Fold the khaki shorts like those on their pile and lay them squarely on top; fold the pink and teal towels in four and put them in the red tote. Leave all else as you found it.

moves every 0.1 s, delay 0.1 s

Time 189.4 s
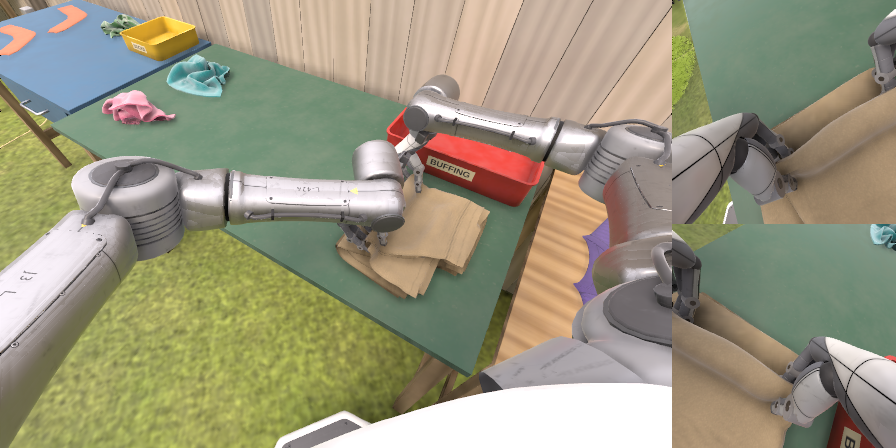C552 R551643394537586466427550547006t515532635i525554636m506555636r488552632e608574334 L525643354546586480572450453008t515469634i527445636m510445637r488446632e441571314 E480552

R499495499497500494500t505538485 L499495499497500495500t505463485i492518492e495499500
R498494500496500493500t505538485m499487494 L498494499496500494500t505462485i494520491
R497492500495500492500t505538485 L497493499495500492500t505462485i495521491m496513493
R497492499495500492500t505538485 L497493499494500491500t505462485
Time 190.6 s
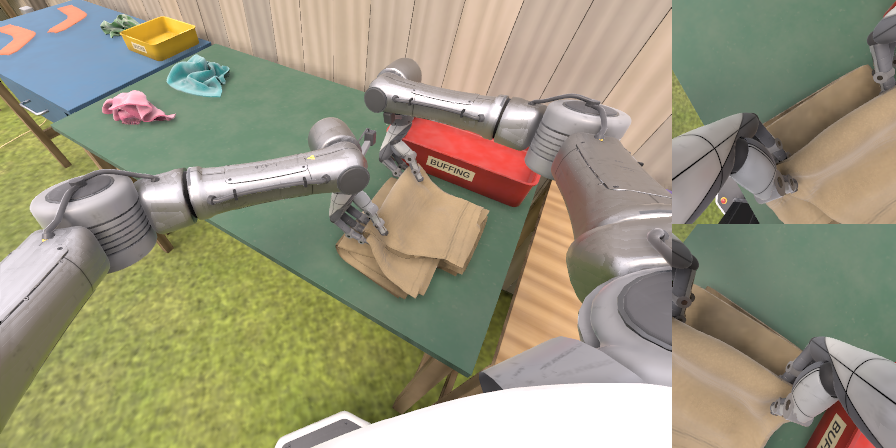C552 R551636394561562450449579534005t515531635i525553635m509553636r488551632e589571346 L524636354570562464552421466007t515470635i526447635m509446636r488447632e429576311 E480552

R499495499498500496500t505540484 L499496499498500496500t505459484
Rt505540484 L499497499499500498500t505459484
R499498499499499499500t505540484 Lt505459484
R500498499t505540484 Lt505459484
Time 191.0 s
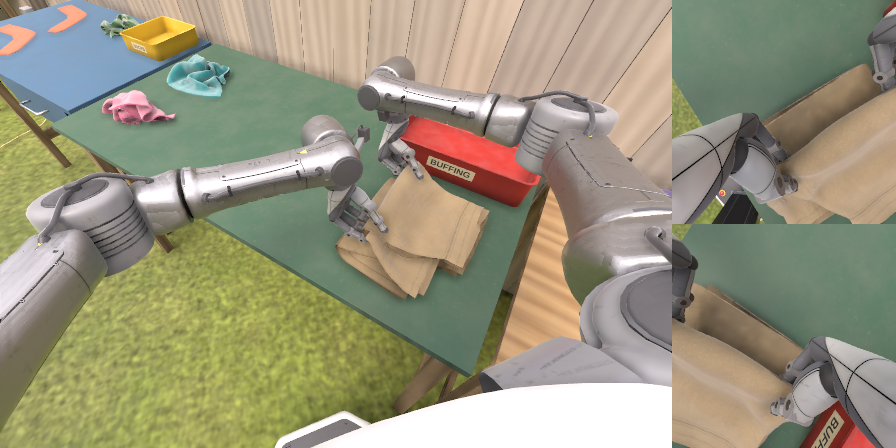C552 R551635394563558449451581532005t515531635i525553635m509553636r488551632e587571347 L524635354572558462549419468007t515470635i526447635m509446636r488447632e428576311 E480552

Rt505540484 Lt505459484
Rt505540484 Lt505459484
Rt505540484 Lt505459484
Rt505540484 Lt505459484
R498499499t505540484 L499499497t505459484
Rt505540484 Lt505459484
Rt505540484 Lt505459484
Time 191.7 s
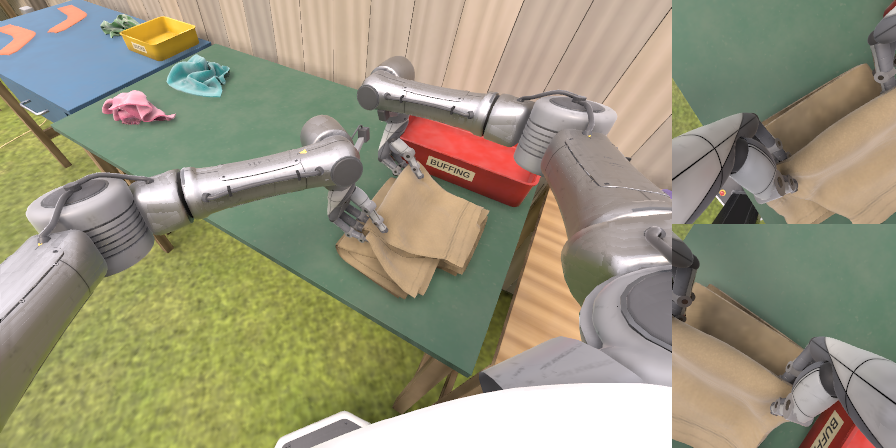C552 R550635395564558449451581532005t515531635i525553635m509553636r488551632e586571347 L524635354572558462549419468007t515470635i526447635m509446636r488447632e428577310 E480552

R500498498t505540484 Lt505459484
Rt505540484 Lt505459484
Rt505540484 Lt505459484
R499500499500500499500t505540484 L499500499500500499500t505459484
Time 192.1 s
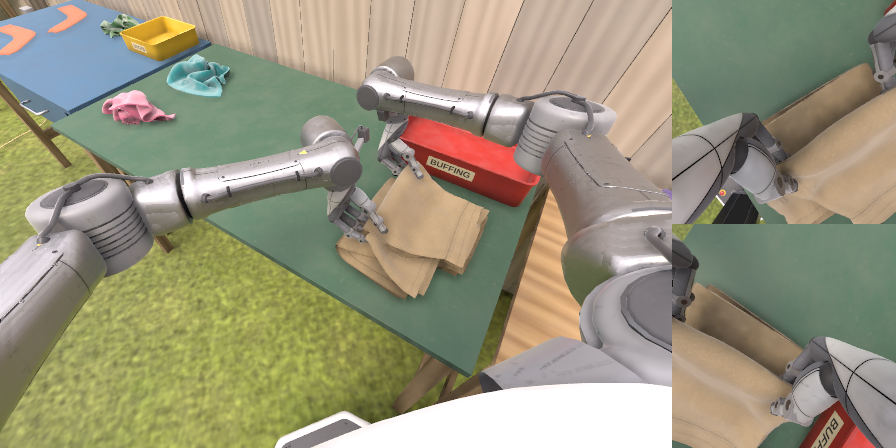C552 R550635394564558449451581532005t515531635i525553635m509553636r488551632e586571347 L524635354572558462549419468007t515470635i526447635m509446636r488447632e428577310 E480552

R498501499t505540484 L498501499499500498500t505459484
R498503500499501498500t505540484 L498503500t505459484
R498504500498501498500t505540484 L498505500499500498500t505459484
R498505499498500498500t505540484 L498506500499501497500t505459484
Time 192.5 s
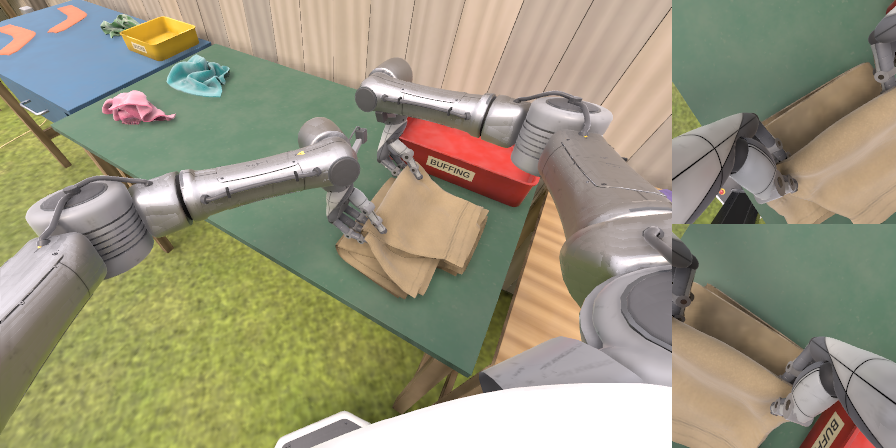C552 R550636395564556448453583531005t515531635i525553635m509553636r488551632e584572347 L524636354573557462548418469007t515470635i526447635m509446636r488447632e428578310 E480552

R498504499t505540484 L497505501t505459484
R498503499499500498500t505540484 L497503500499500498500t505459484
R499501499t505540484 L498501499t505459484
R499500499t505540484 L499500499t505459484
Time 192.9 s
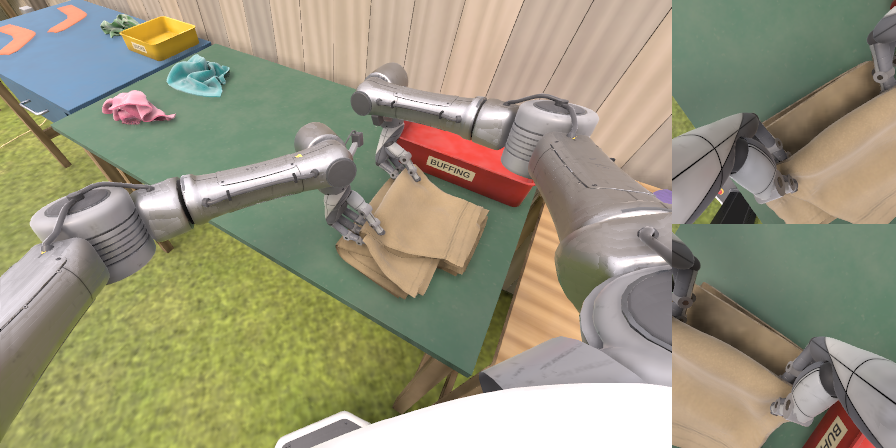C552 R549638395566554447455584530005t515531635i525553635m509553636r488551632e581573348 L523638355575554460545416470007t515470635i526447635m509446636r488448632e427580309 E480552

Rt505540484 Lt505459484
Rt505540484 Lt505459484
Rt505540484 Lt505459484
R500498498t505537486i495483492m497490495r501497498 Lt505461486i495517492m497511494r500504498
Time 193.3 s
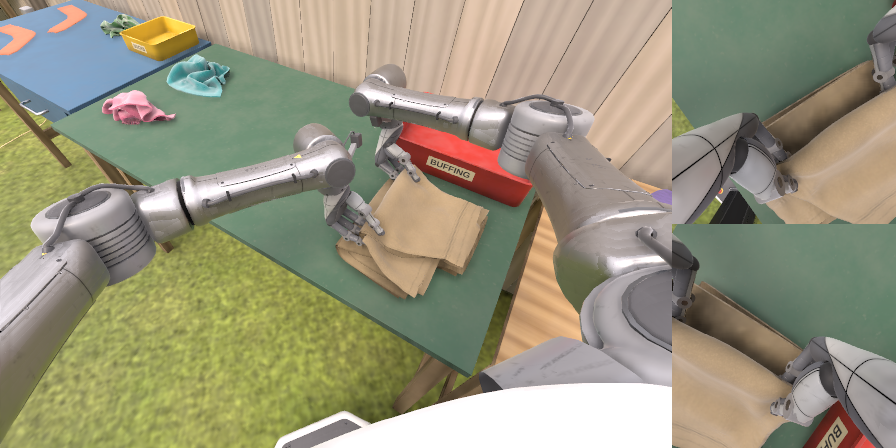C552 R549639395566554447455584530005t515531635i525553635m509553636r488551632e581573348 L523638355575554460545416470007t515470635i526447635m509446636r488448632e428580309 E480552

R500497498500499500500t502522493i499497498m498502498r500508500 L499498498t502477493i498503498m498499498r500492500
R501496497t499498498i500520501m499521500r500523501 L500497498500499501500t499501499i501479503m498479501r500476501
R501496497t497484499i500530501m499529500r500534501 L500496497t497516499i501470500m499472500r501471501
R501496497t497479499i499527499m498524499r500527499 L501496497500500500500t497521499i500474499m498471499r501473499
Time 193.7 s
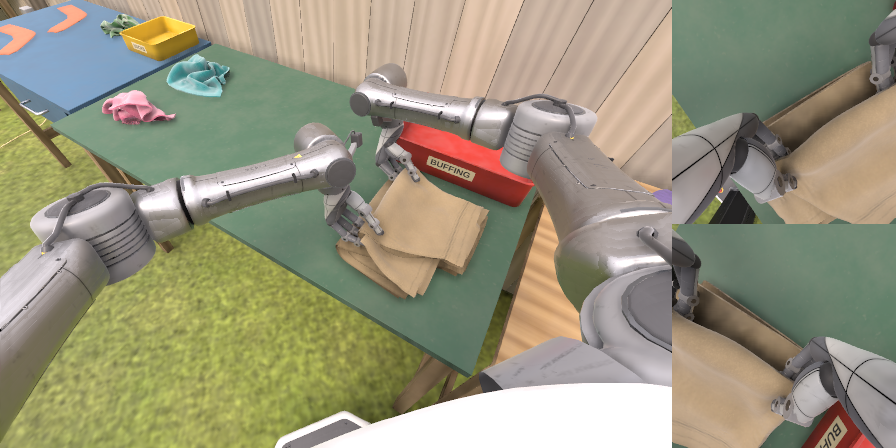C552 R550638395566554448455584529025t515529634i526570636m508571636r488573633e582573348 L523638354574554461546416471026t515471634i526429638m508428637r488427633e428579309 E480552

R501496498t497482500i498523497m498516499r500513498 L501496498i498479496m498482498r500485499
R501496498t499494499i499509498m499507499r500504498 L501496498t499505500i499490498m498493499r500494499
R501496498t500499500i500502500r500501500 L501496497i500498499
R500496498t500502500 L500496498t500498500i500503501m500499500
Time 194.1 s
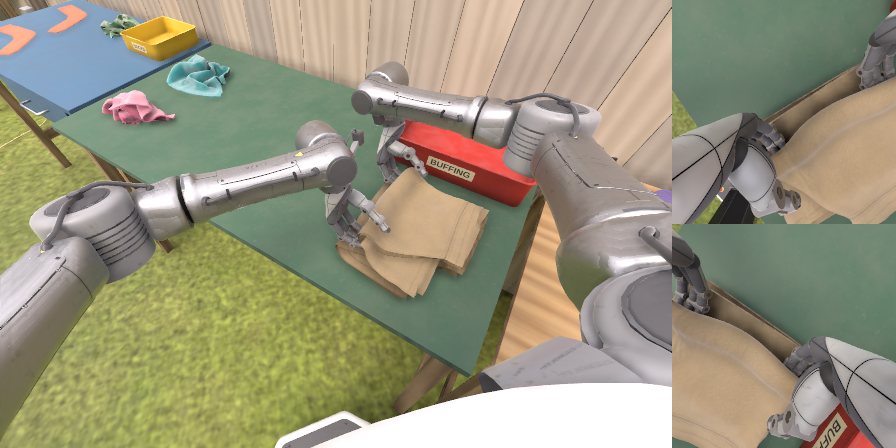C552 R551637394566554447455584529058t513514634i525589635m506587635r489587631e583572348 L524636354574554461546416471059t512486634i525410635m506412635r489413631e428579310 E480552

R498495499i500497501 L499496499
R497495500 L497496500m500501500
R496496500 L496496501i500502500m500501500
R496496500 L496496501
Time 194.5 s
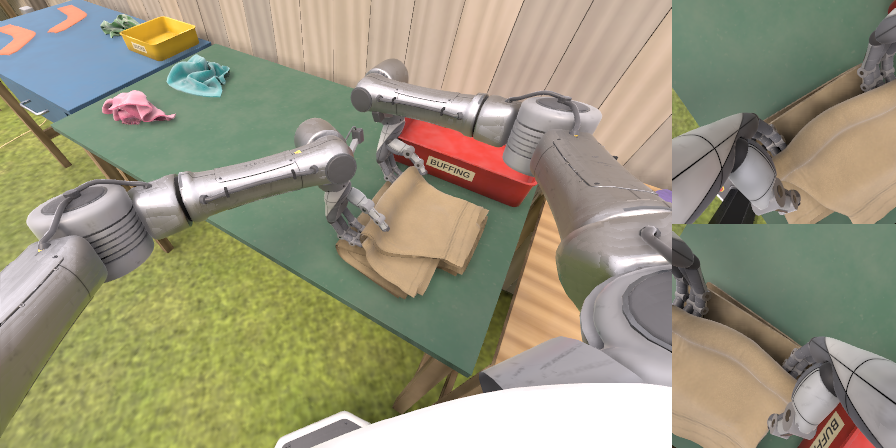C552 R550635395566554447455584529056t513515634i525587635m506587635r489588632e582572348 L523635355575554461546416471056t513485634i524413635m506413635r489413631e427578310 E480552

R496496501 L496496501
R496496501 L496496500
R496496500 L496497500
R496496500 L496497501
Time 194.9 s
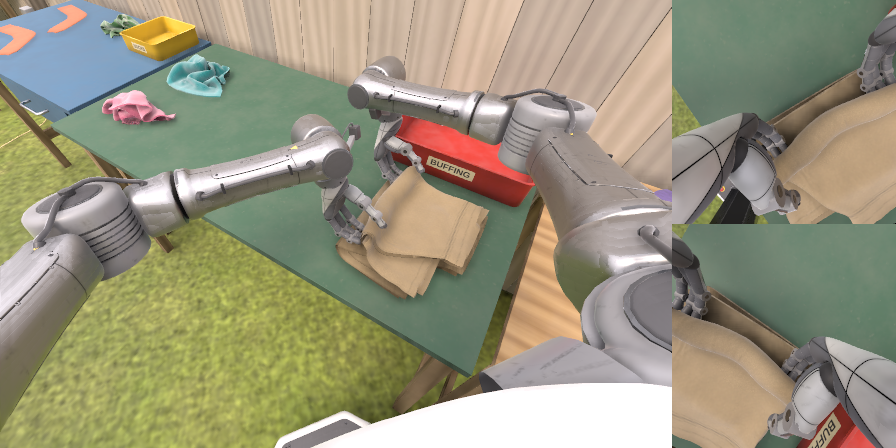C552 R548634396566554447455584529056t513515634i525587635m506587635r489588632e581571349 L522634355575554461545416471056t513485634i525413635m506413635r489413631e426578310 E480552

R496495501 L495496501
R496495501 L495496501
R496496501 L496496501
R496496500 L496496501
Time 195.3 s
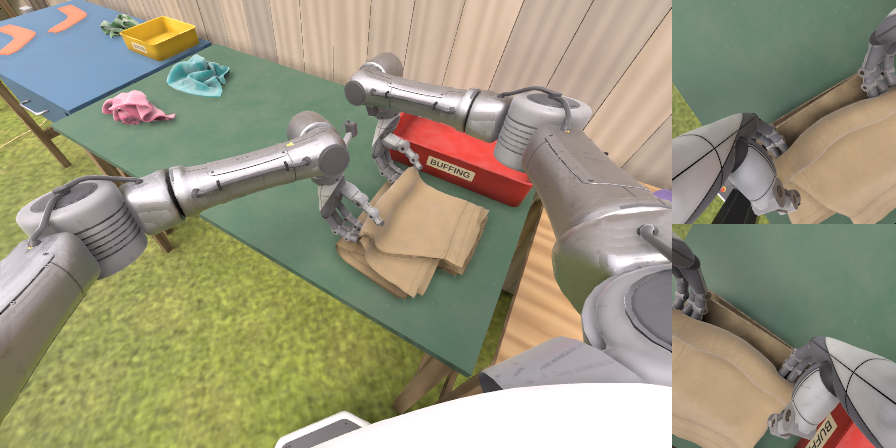C552 R547633397566554447455584529056t513515634i525587635m506587635r489588632e579571349 L520633356575554461546416471056t513485634i525413635m506413635r489413631e426577310 E480552

R496496500 L496496501
R496497500 L496497501
hold
hold
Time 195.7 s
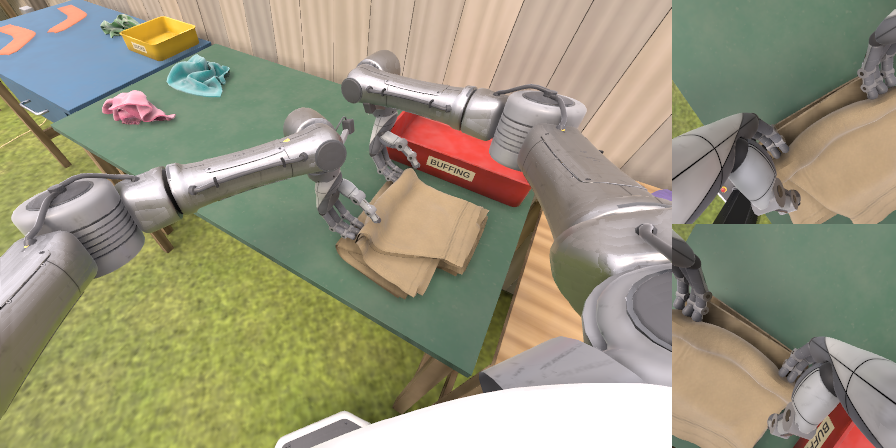C552 R546632398566554447455584529056t513515634i525587635m506587635r489588632e577570350 L519632357575554461546416471056t513485634i525413635m506413635r489413631e425576310 E480552

hold
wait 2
R499496497501499502500 L501496499501501501500
R498494495502499503500e506494500 L502494501502502502500
R498493493503499505500e511496498 L504492503504502504500
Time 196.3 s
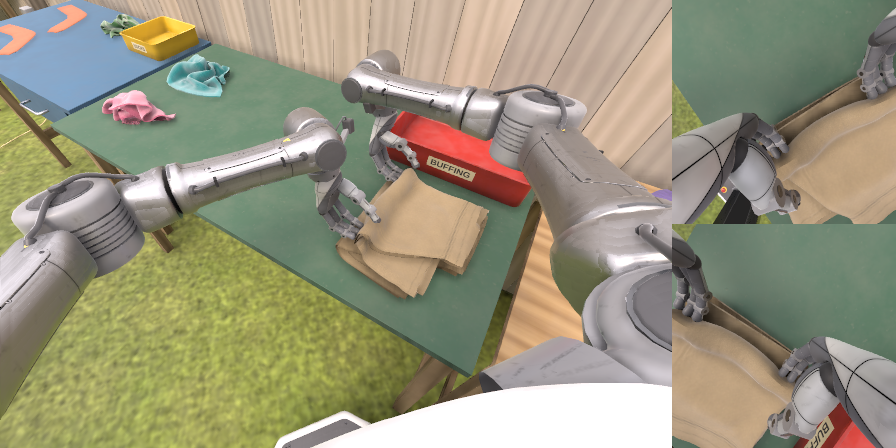C552 R545632397565555448453583530056t513515634i525587635m506587635r489588632e580569349 L519632357574555461546417470056t513485634i525414635m506413635r489413631e426575310 E480552

R498491491503498506500e515497496 L505492503505503505500
R498491489504498508500 L506491503506504507500e514484507
R498491489505498509500 L507491503506504508500e517483507
R500492490505497509500 L508492501507504508500e515485505
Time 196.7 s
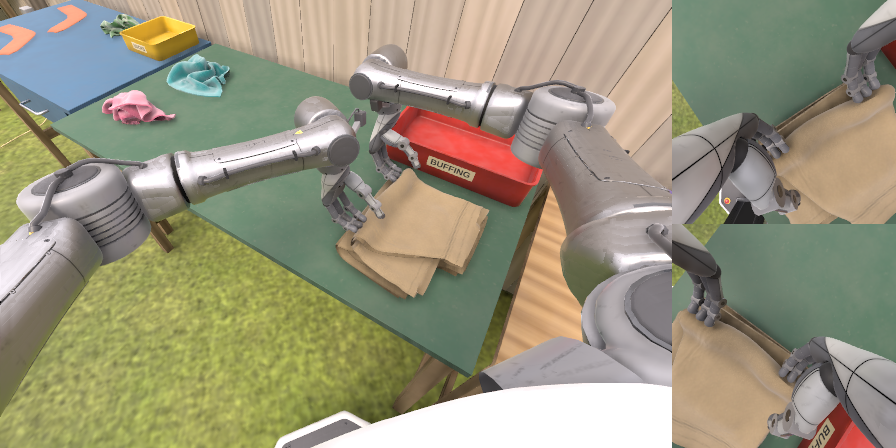C552 R544629394560566455443575533056t513515634i525587635m506587635r489588632e589568347 L522629360566565462552424460056t513485634i525414635m506413635r489413631e431569313 E480552

R502495491504497509500 L507495499507504508500
R504497493504498509500 L507497496507503507500
R507499493504500509500 L508499494506502507500
R510501492504500508500 L510502492506500507500
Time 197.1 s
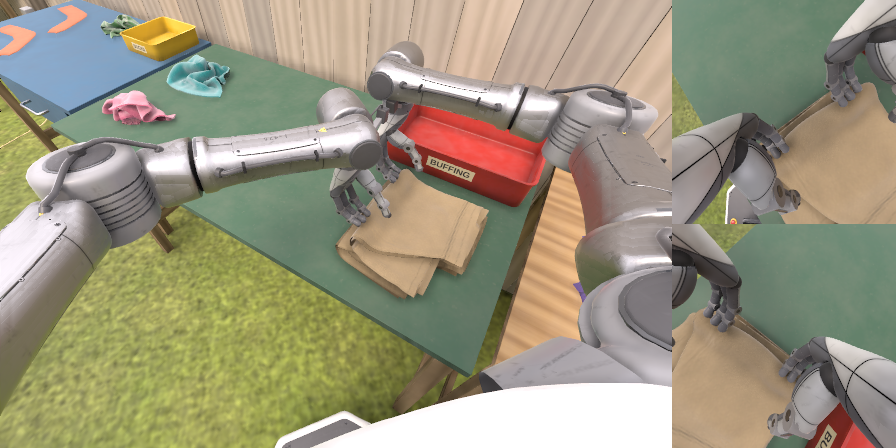C552 R546628391552576461433565536056t513515634i525587635m506587635r489588632e599567342 L525628359556575466558435451056t513485634i525414635m506413635r489413631e436565315 E480552

R512503491504500507500 L511503491505500506500
R511505492503500506500 L510505491505500505500
R508506494502500505500 L507506493504500504500
R505508495 L505508495
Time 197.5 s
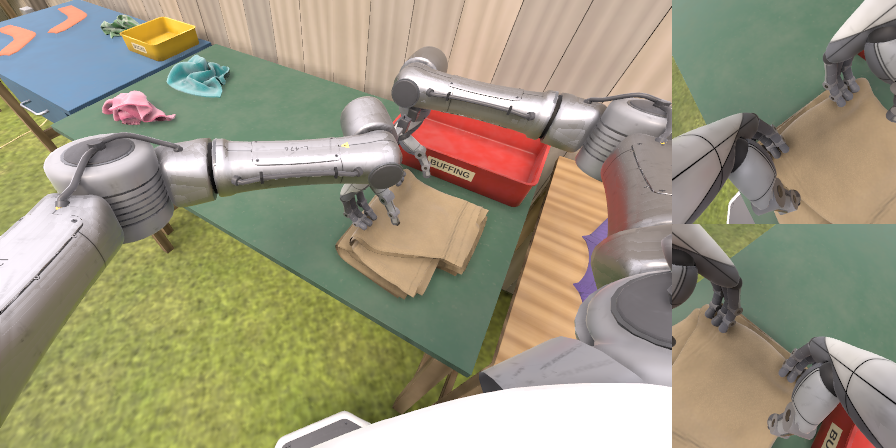C552 R549631389545582465427557539056t513515634i525587635m506587635r489588632e607568337 L528631357550582471563443447056t513485634i525414635m506413635r489413631e440564315 E480552

R503509496 L503510496
R502510497 L501511497500500500500
R501510498 L501510497
R501508498 L501507498
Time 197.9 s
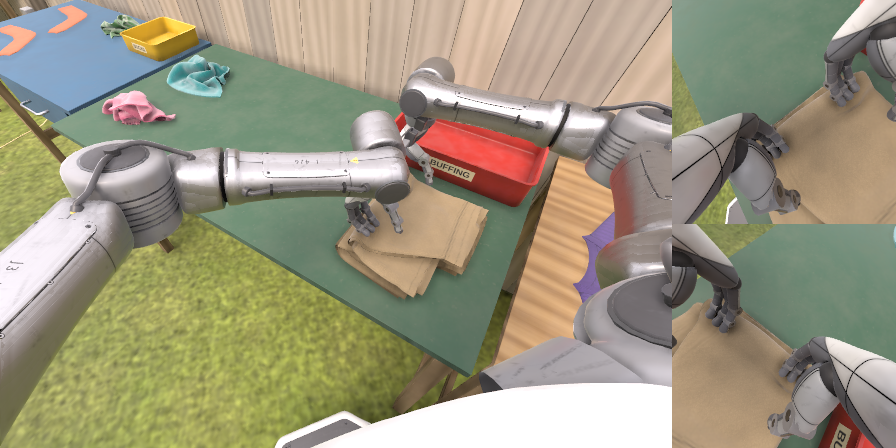C552 R551635388545582465427556539056t513515634i525587635m506587635r489587632e609570335 L530635356549582471563444446056t513485634i525414635m506413635r489413631e442567314 E480552

R500506498 L500505498
Rm501500500
hold
hold
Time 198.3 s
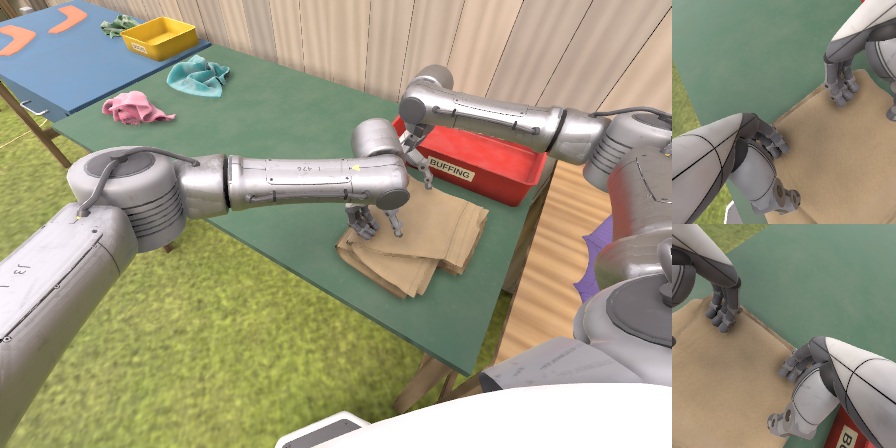C552 R551637388545582465427556539055t513515634i525586635m507587635r489587631e608570335 L530637356549582472563444446056t513485634i525414635m506413635r489413631e442568314 E480552

Rm500500501 Lm501501500
L500500499
hold
R500500499
Rr500500499
hold
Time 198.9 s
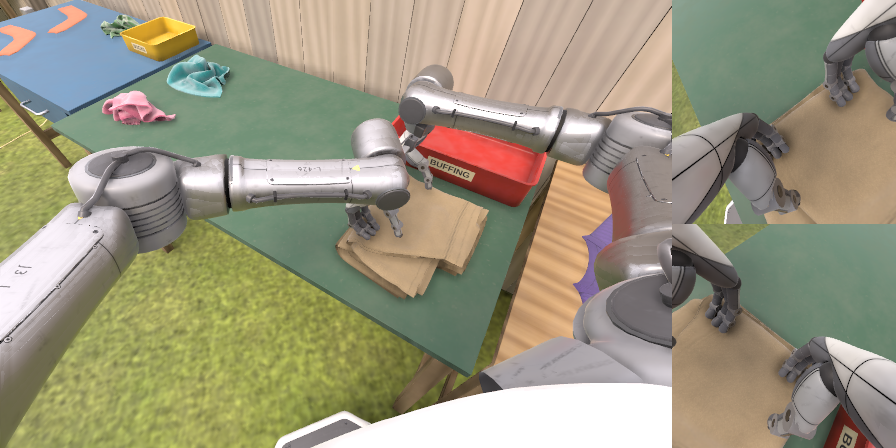C552 R551637388545582465427556539055t513515634i525586635m507587636r489587631e608571335 L530637356549582472563444446055t513485634i525414635m507414635r489413631e442568314 E480552

Rm500500499 L499500499m499500500r499500500
Rr500501500
Lm499499500
R499500498r500501501 L500500498m500499500
hold
Rr500501501 L500500498
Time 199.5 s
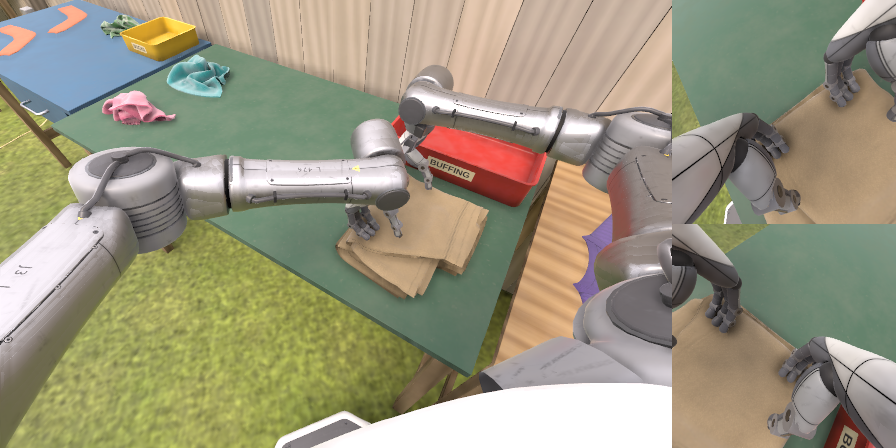C552 R551637388545582465427556539055t513515634i525586635m507587635r489587631e608571335 L530638356549582472563444446055t513485634i525414635m506413635r488413631e442568314 E480552

L499500499
R500500499 Lr501500500
Rm500500501r500501500
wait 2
R499494499 L500494499
R499487499i500501500m499500500 L499488499
